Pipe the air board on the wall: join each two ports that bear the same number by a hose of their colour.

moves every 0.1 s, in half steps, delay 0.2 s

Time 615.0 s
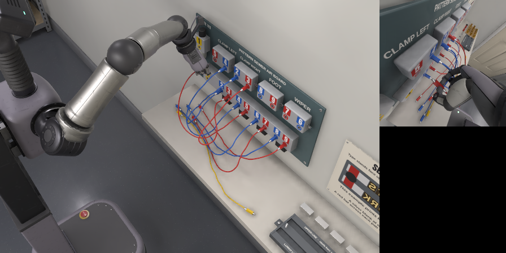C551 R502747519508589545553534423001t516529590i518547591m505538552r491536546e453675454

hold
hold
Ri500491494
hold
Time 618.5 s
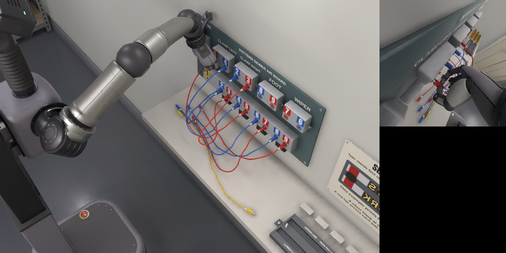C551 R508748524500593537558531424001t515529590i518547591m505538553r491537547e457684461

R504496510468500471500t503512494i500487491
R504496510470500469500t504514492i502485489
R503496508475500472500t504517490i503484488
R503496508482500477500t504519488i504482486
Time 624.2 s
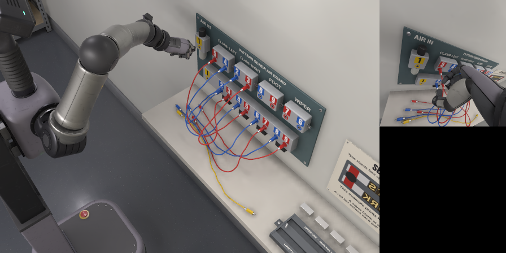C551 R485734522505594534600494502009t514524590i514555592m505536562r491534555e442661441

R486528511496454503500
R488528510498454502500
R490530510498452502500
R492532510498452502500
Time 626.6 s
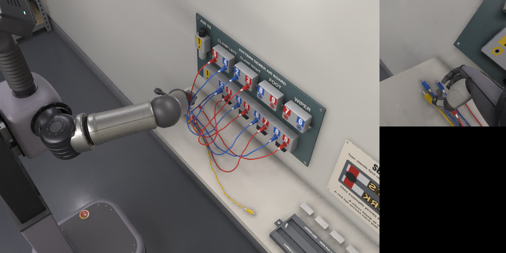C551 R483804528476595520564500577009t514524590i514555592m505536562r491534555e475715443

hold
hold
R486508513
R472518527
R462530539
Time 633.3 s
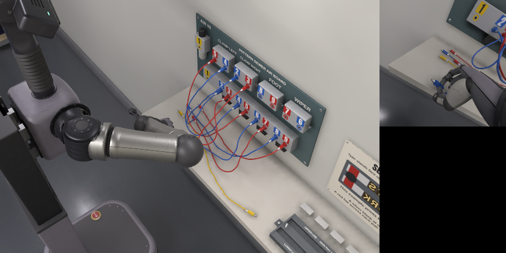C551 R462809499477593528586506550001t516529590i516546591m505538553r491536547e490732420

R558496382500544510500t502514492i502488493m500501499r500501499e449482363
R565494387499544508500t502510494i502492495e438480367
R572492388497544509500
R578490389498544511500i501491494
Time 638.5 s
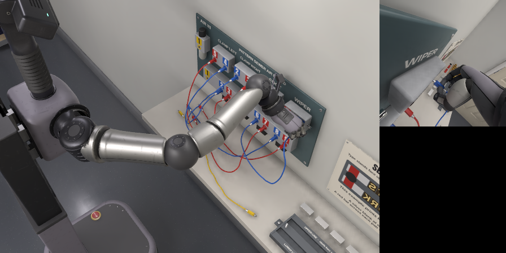C551 R569747447522597512569493428000t515530590i515547593m505538553r491537547e488710406

R504498511509500503500
R506498513517500507500
R506498513529498513500
R508498513534498520500
R508496513539498524500
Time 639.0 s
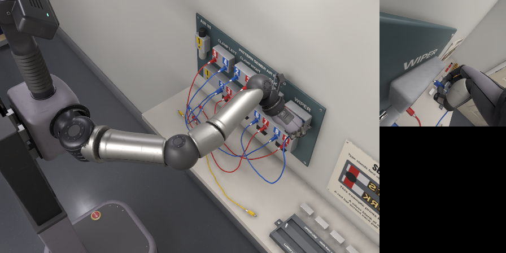C551 R569747447520596517569499428000t515530590i515547592m505538553r491537547e488711406

R508496513537500524500
R506496513532500521500
R506496513525500518500
R504496513518500511500
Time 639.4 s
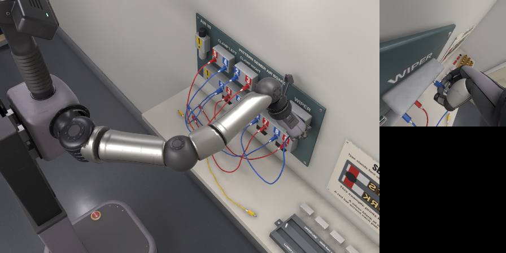C551 R569747448509593535568520430000t514530590i515547593m505538553r491537547e488711405

Rt505520487i505479482
hold
hold
hold
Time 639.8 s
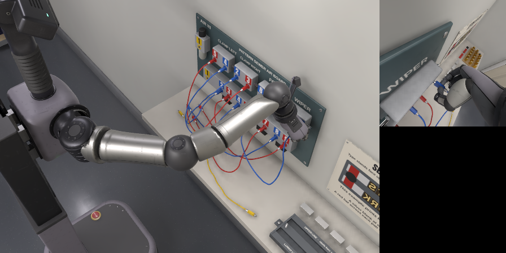C551 R569746448502589546565534432000t514530590i515548593m505538553r491537547e488711406

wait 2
R503494516493498493500t506522484i506477478
R503494518485498486500t507525481i508475475
R503494520478500478500t507525480i508475474
R504494522473500474500
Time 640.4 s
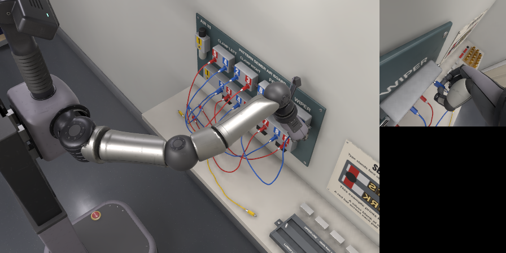C551 R569747448502589545566533432000t514530589i515548593m505538553r491537547e488711406

R502494522468500471500t507525481e503504504
R504494522468498471500
R504496522471498475500t505524480i507474474
R504496522478498479500
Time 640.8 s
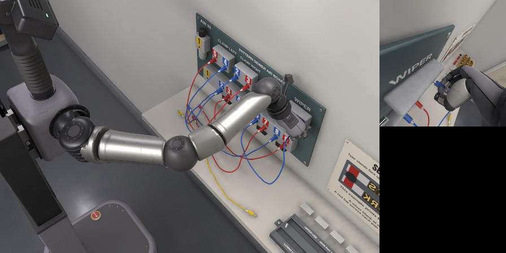C551 R569746448514594531568514428000t514531589i515548593m505538553r491537547e488711405

R504496524492498491500
R504496524508498501500
R506494523522498512500
R506494523532498519500
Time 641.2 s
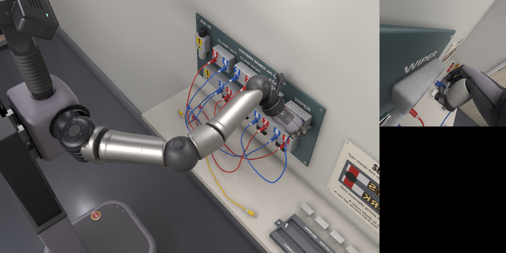C551 R570746448525595518569496427000t513532589i515549593m505538553r491537547e488711405

R506494521534498522500
R506492521537498524500
R506492521532496521500
R506492521527496517500
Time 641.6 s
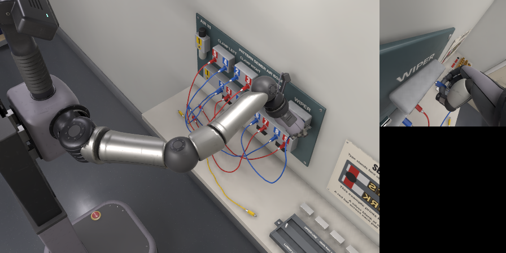C551 R570746449516594531568513428000t512533588i515550593m505538553r491537547e488711405

R506492523518496511500
R504492524511498504500
R504492524
hold
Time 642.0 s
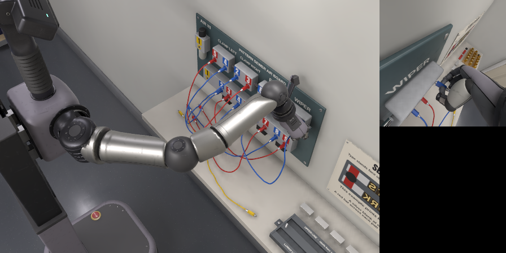C551 R570746449505589546565532431000t512533588i515550593m505538553r491537547e488712406

hold
R502494520
R499494516
R496496513
R494498511
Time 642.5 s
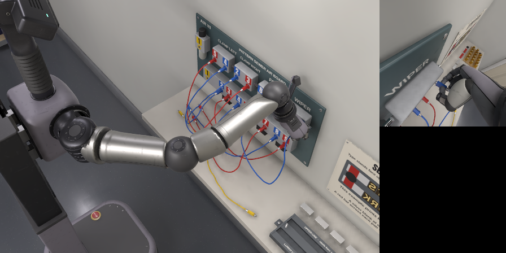C551 R570746449505588547565533431000t512533588i515550593m505538553r491537547e488712406

R497496515493496495500
R499496518484496493500
R500494522477496484500
R500496524472498477500
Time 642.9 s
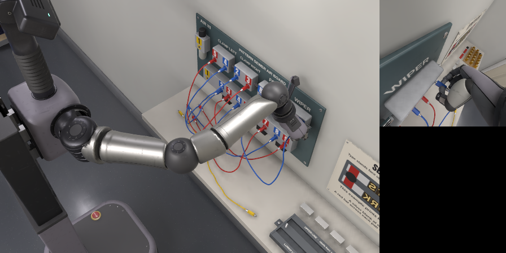C551 R570746449506590544566530431000t512533588i515550593m505538553r491537547e488711405

R501496526468498471500
R499496527467498471500t507522483
R499498527471496473500
R501498526476496478500
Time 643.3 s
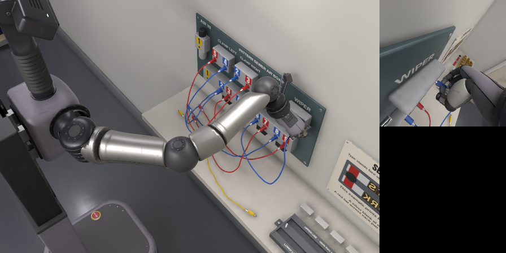C551 R570746449518594528568508427000t512533588i515550593m505538553r491537547e488711405

R500498524492496489500
R502496524507496503500
R504496524521496515500
R504496522530496521500
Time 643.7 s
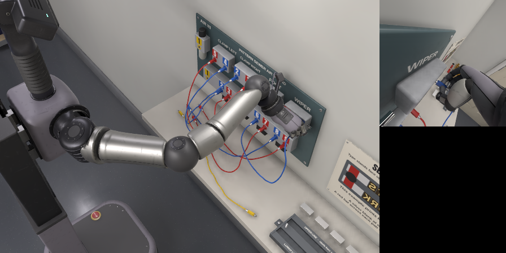C551 R570747449526595519568496427000t512534588i515551593m505538553r491537547e488711405

R504494522535496524500
R504494522535496524500
R504494522530496523500
R504494524525496518500
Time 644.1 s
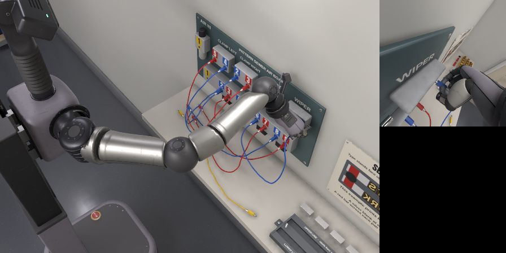C551 R570746449514593535567516428000t512534588i515551593m505538553r491537547e488711405

R504494524518496511500
hold
hold
hold
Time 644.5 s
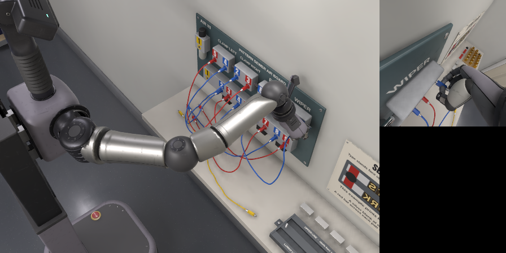C551 R570746449505588547565533432000t512534588i515551593m505538553r491537547e488711406

R502496514
R501498504t506517487i506476482
R498498502t502506496i502490495
R498498502500498500500t500499500i500501500
R496498503t500498500i500503500
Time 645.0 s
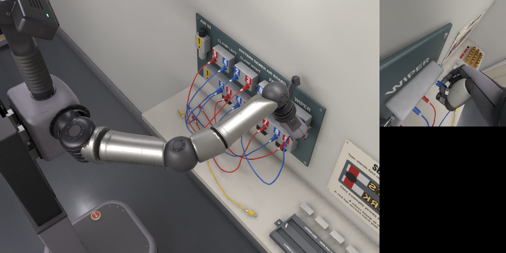C551 R570746449504588548565533432000t512534588i515551593m505538553r491537547e488711405

R497498505500500498500t500497500i500504500
R496500501497502492500t500496500i500504500
R495500497491506483500t501494501i499504499m500499504r500498503
R493500495485510472500t502495501i500500499m500500505r500499504
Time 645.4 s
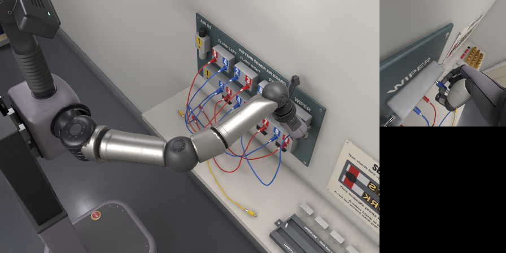C551 R570746450504588548566533433002t512531588i515553593m505538553r491537547e488711404

R491500495482512465500t502496501m500500505r500499504
R491502495479512461500t501498501m500500505r500499505e491512473
R491502497479512461500t501499501m500499504e495516481
R492502499482512465500m500499503r500499504
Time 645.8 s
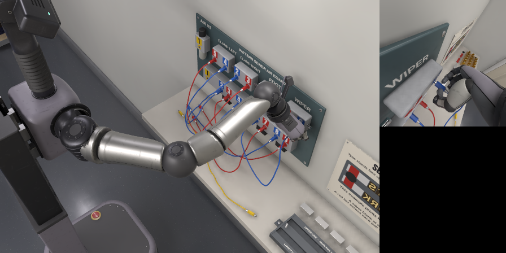C551 R569747448521590539566516427008t514525589i515555592m505538558r491535551e486712399

R494500499485510470500m500499502
R494500499491506481500
hold
hold
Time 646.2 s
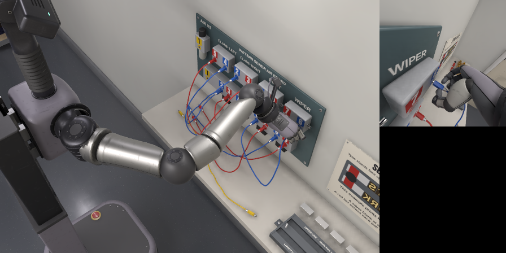C551 R569747447539587529563497422008t514525590i515555592m505537561r491534555e485714397

hold
R498502502
R500504502t500504500i500496500
Ri500495500
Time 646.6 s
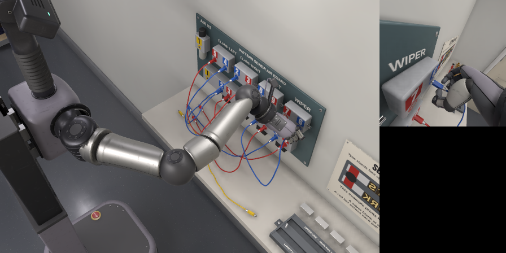C551 R569747447543586526562493422008t514525590i515555592m505536562r491534556e485714397

Rt500504500i500495500
Ri501495500
Rt500497500i501495500
Ri500498500
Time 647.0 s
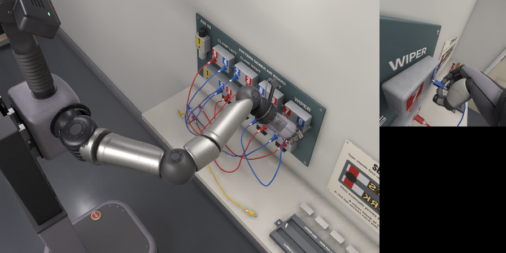C551 R569748447543586526562493422002t514528590i515550592m505536562r491534556e485714397

Rt501509494i502490493m500500499r500500499
Rt503521487i504481484m500500497r500500497
Rt505529479i507476477
Rt505527481i506477479m500500497
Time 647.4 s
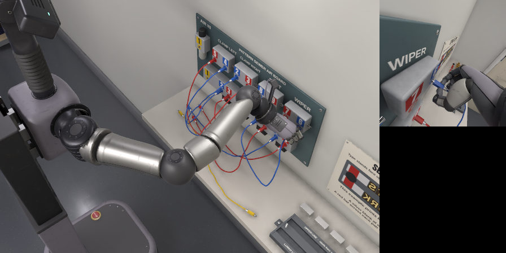C551 R569748447543586526562493422000t515529589i516546590m505536561r491534554e485714397

Ri506477479m500500497r500500498
Ri506476479r500500498
Rt504526480m500500497r500500498
R498496502r500500498
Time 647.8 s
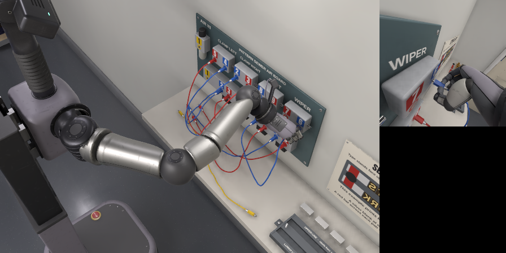C551 R569748447543587526562493422000t515530589i516546590m505537557r491534552e485714397

R501494504500504498500t505527480i507475478m500500498r500500498
R501494508500510500500
R502492510502516500500i507474476m500501498r500501498
R504494513504524501500
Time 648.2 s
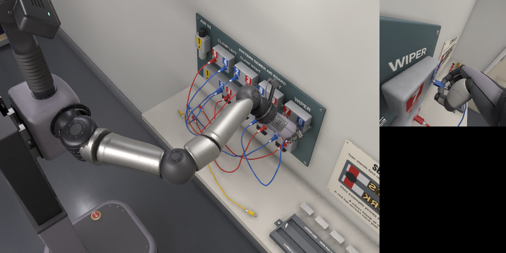C551 R569748447543586526561493421000t514531589i516547591m505537555r491534550e486714398

R507496515509528505500
R509498515514526510500t507526479r500501498
R509498517519522515500
R509498517524514520500
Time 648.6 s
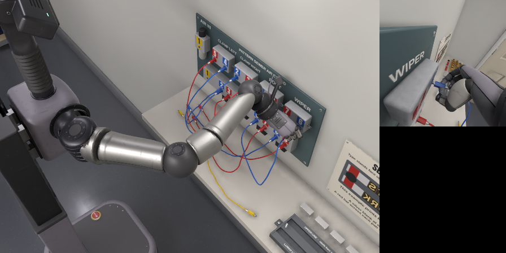C551 R570747447545587522548498412000t511532589i516547591m505538553r491536548e488713403

R507500515528508523500
R507500515531502525500
R507500517530500523500
R507498517526498520500
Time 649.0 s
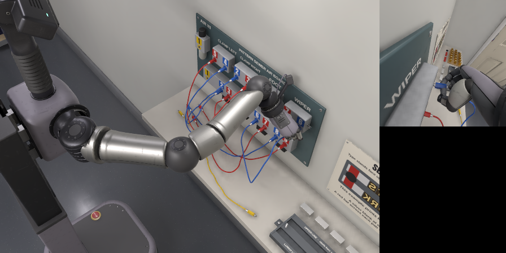C551 R570747448537587531541515410000t508533588i516547591m505538553r491536547e488713406

R505498517519498513500
R505498517505498503500
R505498519490500492500
R505498519479500483500t512524482i507473476
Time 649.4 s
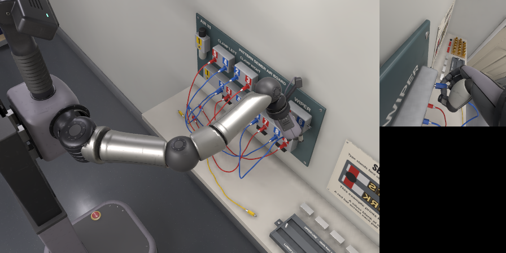C551 R570747448528586543538531413000t507534587i516547591m505538553r491536547e488712406

R505498519472498477500
R505500519467498473500
R505500519465498472500
R505500519467498475500
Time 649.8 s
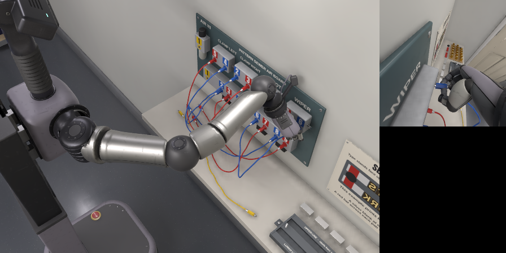C551 R571747448536587533539517410000t507534587i516547591m505538553r491536547e489712407

R505500519474498480500
R505500519491498494500
R505500519507498505500
R507500519521498515500
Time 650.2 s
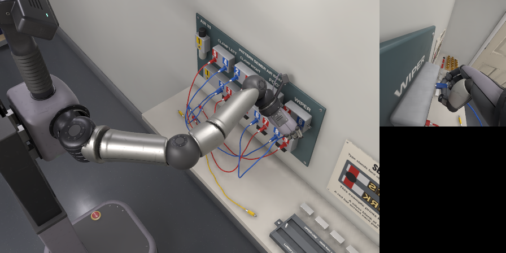C551 R571747448548586517540496408000t507534587i516547591m505538553r491536547e489712408

R507500519528498521500
R508500521533498525500
R508500521533498527500
R506498521531498525500
